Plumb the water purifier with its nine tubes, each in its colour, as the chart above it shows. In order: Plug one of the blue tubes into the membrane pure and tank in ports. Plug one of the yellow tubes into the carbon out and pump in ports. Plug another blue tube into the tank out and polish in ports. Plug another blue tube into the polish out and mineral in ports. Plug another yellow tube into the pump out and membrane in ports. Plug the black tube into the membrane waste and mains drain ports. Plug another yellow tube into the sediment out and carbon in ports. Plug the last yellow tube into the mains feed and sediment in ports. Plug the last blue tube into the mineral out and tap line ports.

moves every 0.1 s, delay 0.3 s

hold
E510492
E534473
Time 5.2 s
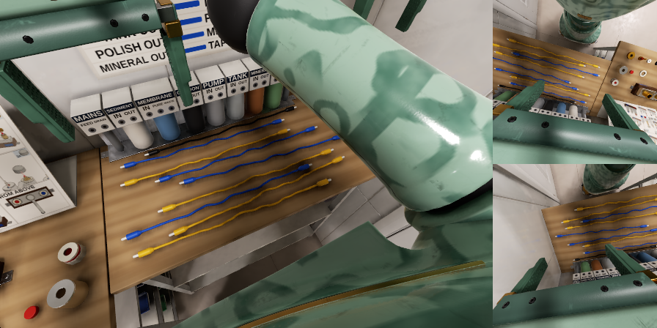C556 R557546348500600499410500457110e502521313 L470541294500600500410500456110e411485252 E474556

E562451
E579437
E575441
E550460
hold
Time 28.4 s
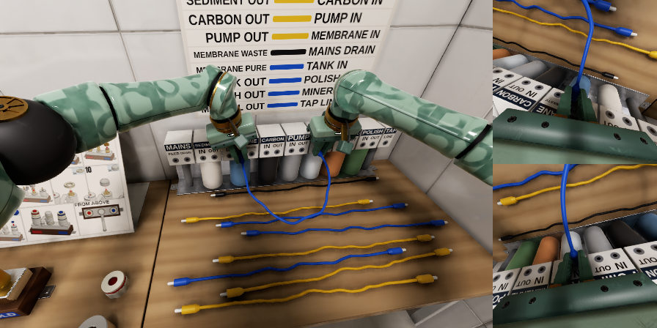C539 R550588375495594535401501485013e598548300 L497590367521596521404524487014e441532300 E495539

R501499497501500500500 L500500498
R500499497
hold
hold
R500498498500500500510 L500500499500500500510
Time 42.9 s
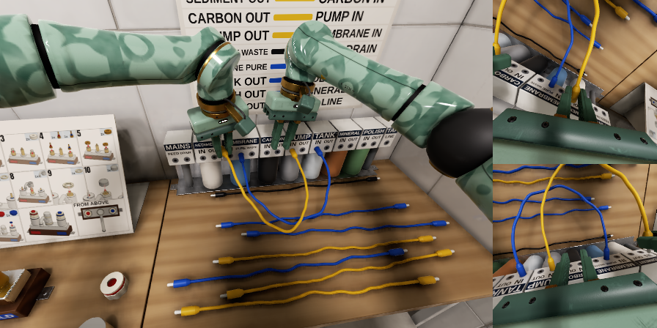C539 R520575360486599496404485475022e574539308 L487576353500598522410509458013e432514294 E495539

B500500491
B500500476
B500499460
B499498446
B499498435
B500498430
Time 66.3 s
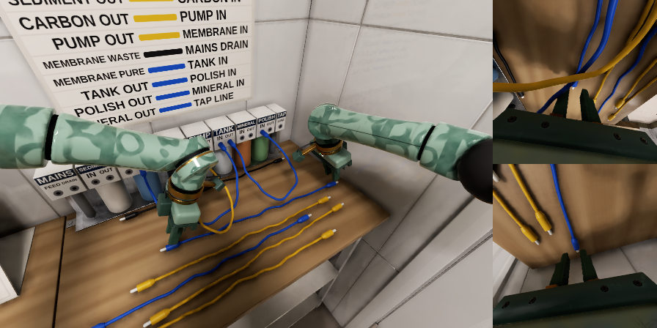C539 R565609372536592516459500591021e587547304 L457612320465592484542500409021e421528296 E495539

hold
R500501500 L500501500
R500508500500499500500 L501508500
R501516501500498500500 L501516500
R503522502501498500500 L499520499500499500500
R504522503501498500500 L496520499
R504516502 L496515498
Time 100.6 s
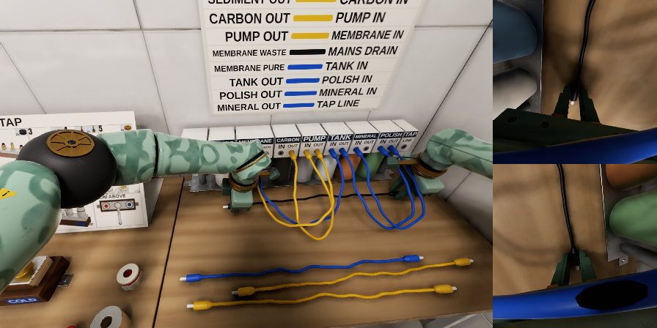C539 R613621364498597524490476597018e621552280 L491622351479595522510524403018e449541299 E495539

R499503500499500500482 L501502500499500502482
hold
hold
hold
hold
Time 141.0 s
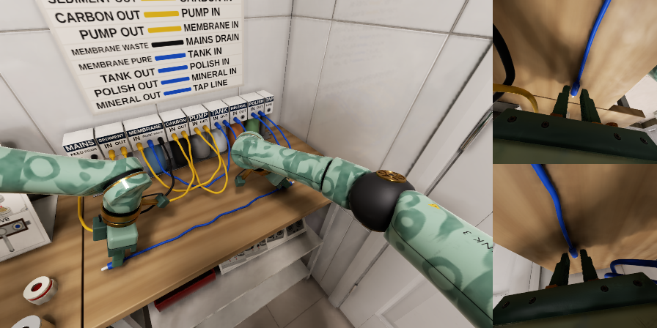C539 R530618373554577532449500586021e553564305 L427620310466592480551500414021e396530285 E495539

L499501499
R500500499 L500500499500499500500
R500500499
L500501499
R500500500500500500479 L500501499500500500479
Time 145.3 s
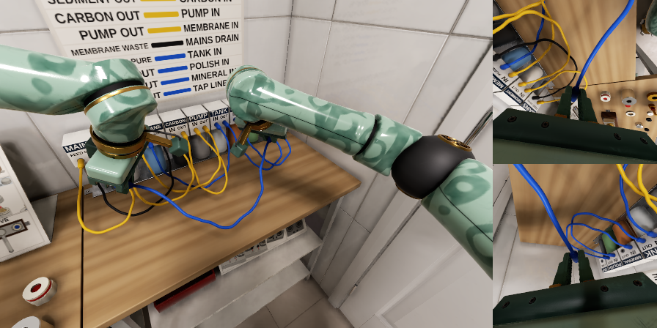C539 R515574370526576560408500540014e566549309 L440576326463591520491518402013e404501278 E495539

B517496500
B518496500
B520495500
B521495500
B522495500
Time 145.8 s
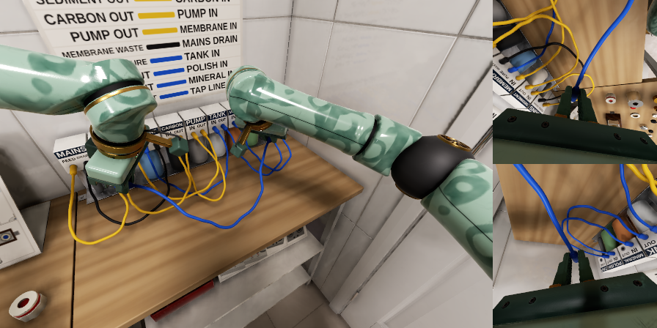C539 R515574371526576559408500540014e566549310 L440576326463591520491518402013e404501278 E495539

B522495500
B522495501
B521495501
B521495500
B520496500
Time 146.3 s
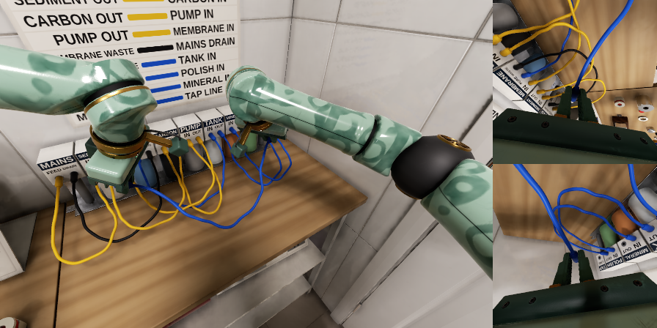C539 R515574370526576559408500540014e566549310 L440576326463591520491518402013e404501278 E495539

B519496500
B518496500
B516496500
B513497500
B511498500
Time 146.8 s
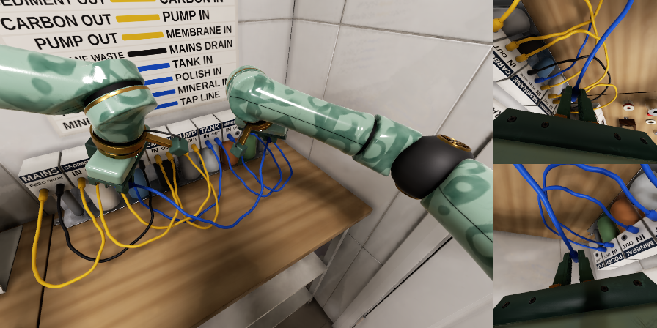C539 R515574370526576559408501540014e566549310 L440576326463591520491518402013e404501278 E495539

B509498500
B506499500
hold
hold
hold
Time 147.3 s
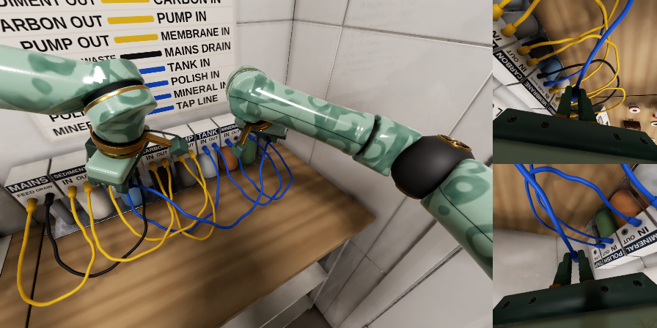C539 R515574370526576559408501540014e566549309 L440576326463591520491518402013e404501277 E495539

hold
hold
hold
hold
hold
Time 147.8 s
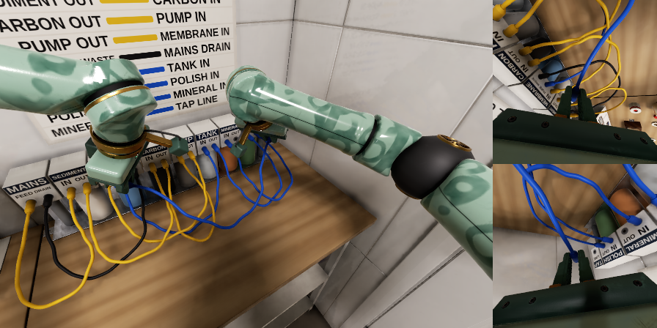C539 R515574370526576559408500540014e566549309 L440576326463591520491518402013e404501277 E495539

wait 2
R501499503500496500500 L510500509501504500500
R503500507500491500500 L521501519503509500500
R505501512500487500500 L532502529504513499500
R506502514500485501500 L538502535505516499500
R506502515501483501500 L540503537505517498500
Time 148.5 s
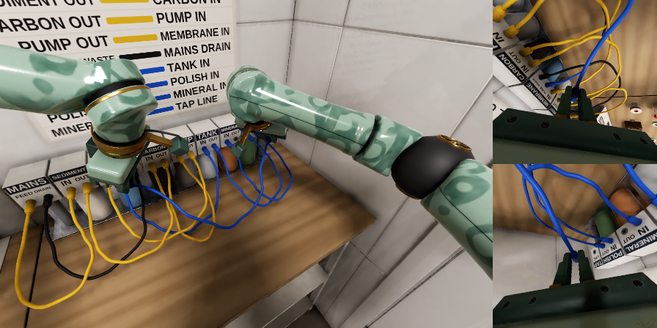C539 R515574372524576560407501536014e568550309 L443576329464590522487519403013e407502280 E495539

R506502515501483501500 L542503538505518498500
R505502515500483500500 L542504538506518498500
R505502515500483500500 L542504538506518497500
R506504514500482500500 L541505537505518497500
R506505514500482501500 L541506537505518496500
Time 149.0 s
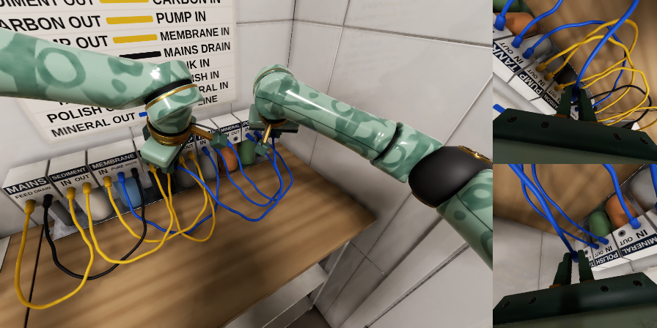C539 R518575379506576565400500509014e576553307 L463578347474589538461526412013e421507289 E495539

R506506515500483501500 L541507537505518496500
R506507515501483500500 L540508537505518496500
R507509515501483500500 L538510536505518496500
R507511515501483500500 L536512534505518496500
R506513513500485501500 L529514528504516496500
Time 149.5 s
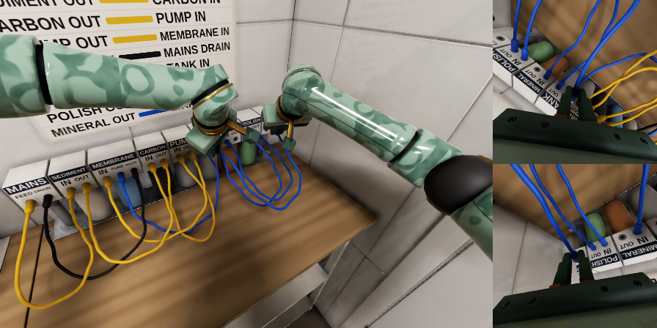C539 R521578387486577563402500478014e581556305 L484581366493587550437535430013e434519296 E495539

R505513511500488500500 L521514522503513496500
R504511507501492500500 L512512514503509497500
R502509504501495500500 L505510508502505498500
R502506502 L502505503501503499500
R501502500500499500500 L501502501
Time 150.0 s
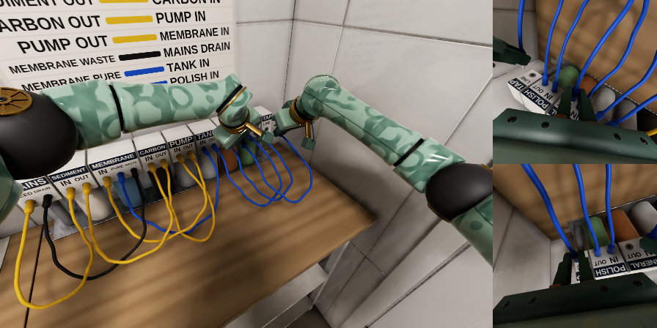C539 R524585394470577557412500453014e581559304 L499589381512584553424542451013e444532299 E495539

R500500499
hold
hold
hold
hold
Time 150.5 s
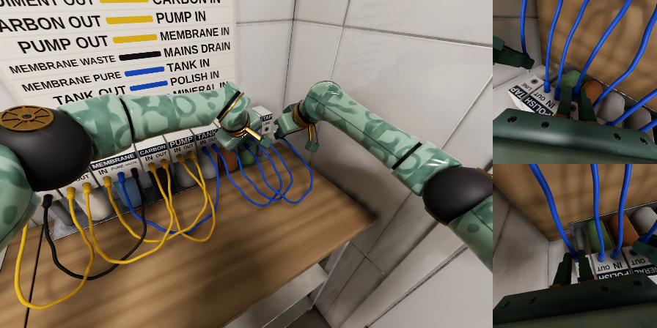C539 R524587395468576556413500450014e581560304 L500591382515583554422544455013e444534299 E495539

hold
hold
R499499500
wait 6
R495500502499498500500 L497499499
R490500505499497499500 L494498500499501501500
R489500507 L493498503
R493499507 L494499505499500500500
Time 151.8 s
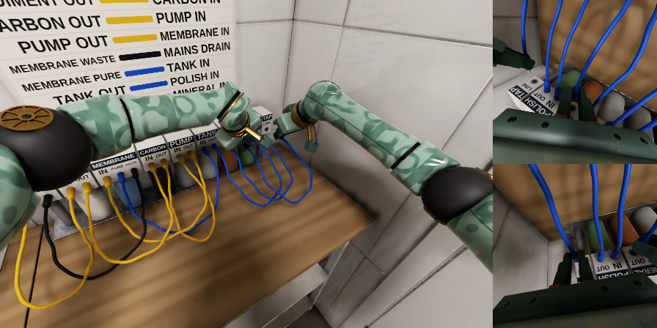C539 R524587396468576556413500450014e580560305 L500591382515583554422544455013e444534299 E495539

R496499508 L495500507
R495498510 L494500509
R493499511 L493500511
R492499511501500501500 L493499511501500500500
R494499514 L493499514502500501500
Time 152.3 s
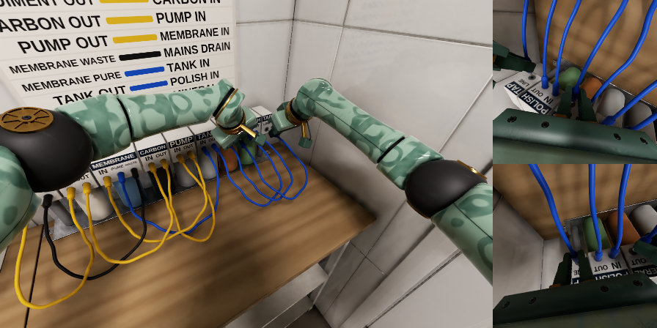C539 R520588400467577555415501448014e572557307 L497591385515584553422543455013e445535299 E495539

R495498512502501501500 L493499512
R496499510 L494500511
hold
R501498503 L499499503
R503498499 L502499499502500500500
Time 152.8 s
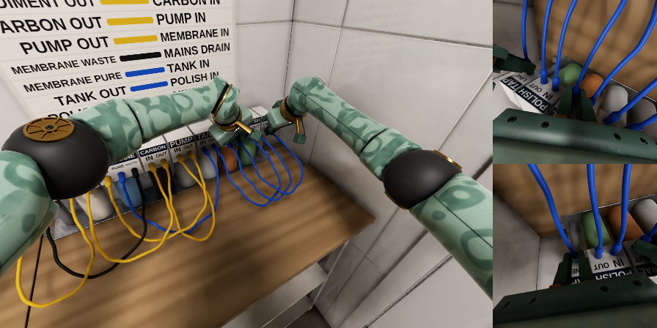C539 R517588404467578553415500447014e564554309 L494591389515584552422542454013e448538300 E495539

R503498498
R502498499501501500500 L501499499
hold
hold
R501498499500500500510 L500499499500500500510
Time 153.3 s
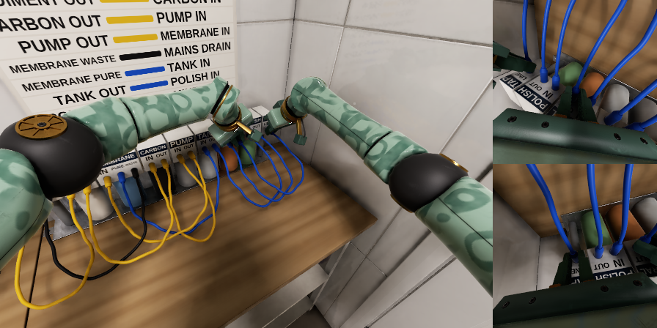C539 R517588403467577555415500448014e568556307 L495591388515583553422543455013e446537299 E495539

R502498499500500500508 L501499499500500500505
hold
hold
R500498498 L500498498
R503490493 L500489493
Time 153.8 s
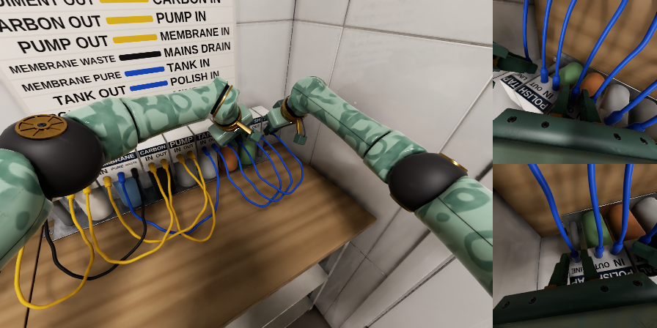C539 R518588403467577555415500448022e568556308 L495591388515583553422543455018e446537299 E495539

R507480487 L500478487
R510470481e528492497 L504467482
R511463478 L508461478
R512460478 L511458477
R512459478500500500529 L513458477500500500532
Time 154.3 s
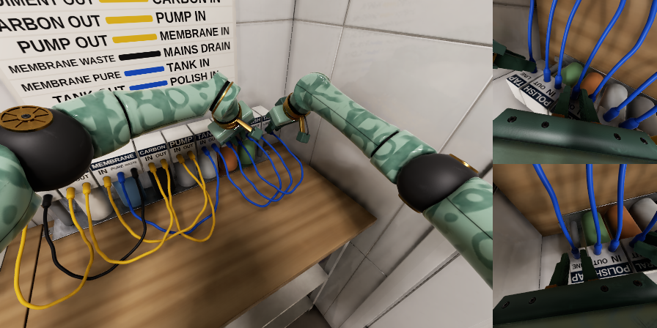C539 R520582399467577555414500448022e575555307 L495585385515583553422543455018e442530299 E495539

R511459479 L515458478
R511459479499499501500 L516458478
R510463481 L516461480
R509467483 L514466483
R506474487 L511475487499501500500
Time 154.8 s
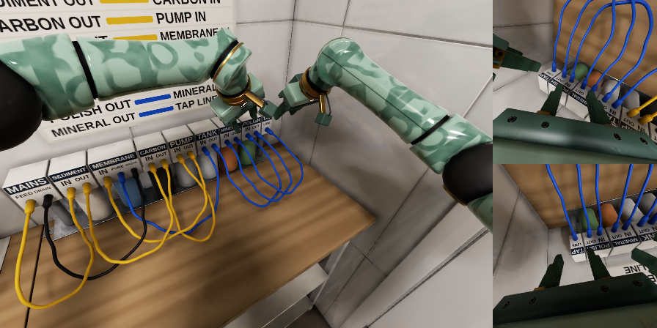C539 R526563389467576556414501448051e587548304 L502564374515583554422543455050e440515295 E495539

R504482491 L508482491
R502490496 L504491495
hold
hold
L499499500
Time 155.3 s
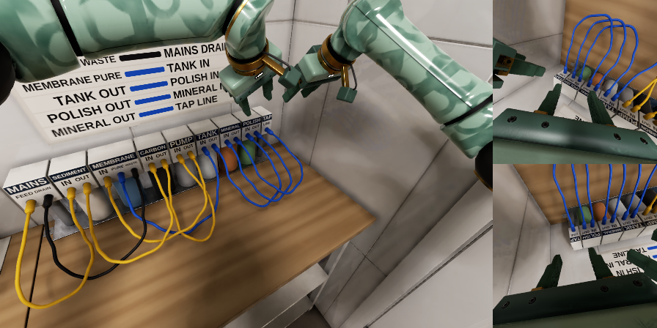C539 R530549382467576555415500448051e591542303 L508550367515583553421543455050e443508292 E495539

hold
hold
hold
hold
hold
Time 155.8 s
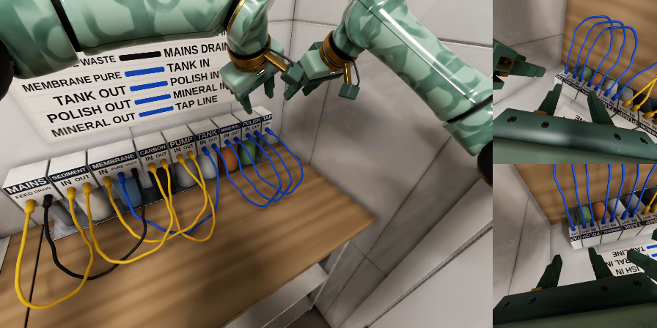C539 R530549382467577555415500448051e591542303 L508550367515583553421543455050e443508292 E495539

hold
hold
hold
hold
hold
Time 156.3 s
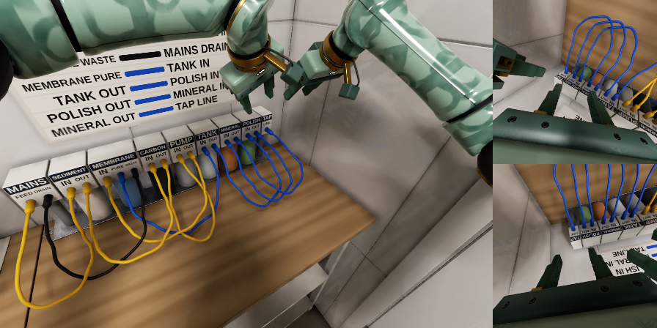C539 R530549382466577555415500448051e591542303 L508550367515583553421543455050e443508292 E495539

done
